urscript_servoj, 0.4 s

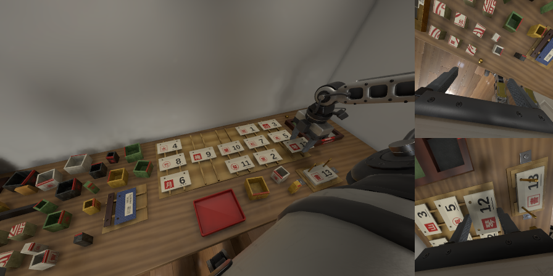R joints 35 106 -67 101 -81 58 -80, 262 -553 63, 0 0 -100, -97 25 0, 57. L joints 89 85 -89 134 90 -90 49, 300 312 154, 0 0 -100, 0 -100 0, 110. Torso joints 410. Base. Head -31 45. Camera 110 -42 486, 60 -36 -71, -52 -86 0
servoj([0.6035, 1.8577, -1.1612, 1.7672, -1.4167, 1.0039, -1.3929]) # right
rq_move(122) # right
servoj([1.5542, 1.4826, -1.5602, 2.3406, 1.5656, -1.5676, 0.8590]) # left
rq_move(0) # left
set_torso([0.410])
set_base([0.000, 0.000, 0.0000])
set_head([-0.5423, 0.7867])

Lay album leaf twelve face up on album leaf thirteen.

servoj([0.6794, 2.1531, -1.3567, 1.9999, -1.3392, 0.8840, -1.5195]) # right
rq_move(129) # right
set_base([0.000, 0.000, -0.0002])
